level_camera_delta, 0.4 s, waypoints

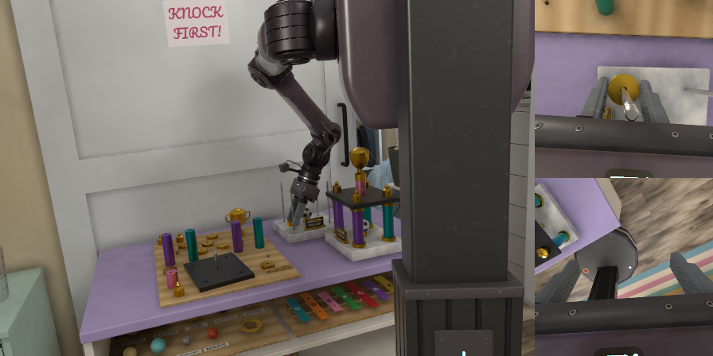R 495 124 1095, 0 100 0, 99 0 -12, 110. L 43 395 1232, -41 91 -10, -24 0 97, 37. Base. Camera 459, -2 21 98, 100 9 0

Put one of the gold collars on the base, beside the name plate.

R500500500 L500518500500500499492 B500500500
